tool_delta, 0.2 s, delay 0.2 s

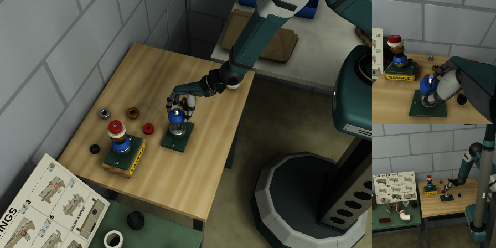R -45 903 668, -36 82 -45, -78 0 62, 34, tips 14 12 124, 14 78 125, 6 45 63. Camera 1031, -1 82 57, 100 2 0

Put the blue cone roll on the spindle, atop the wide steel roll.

R467501546500500500485t500520497i502481496m500500500
